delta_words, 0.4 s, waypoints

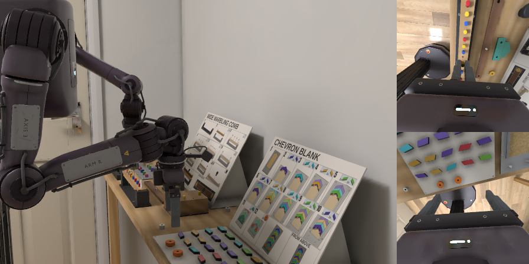R -68 407 1185, 0 100 0, 17 0 -99, 110. L -232 417 1735, 0 100 0, 95 0 33, 8. Base. Camera 531, 0 17 99, 100 1 0

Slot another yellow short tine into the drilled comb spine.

R right 0 tipaway 0 L down 16 tipaway 0 close 8 B500500500
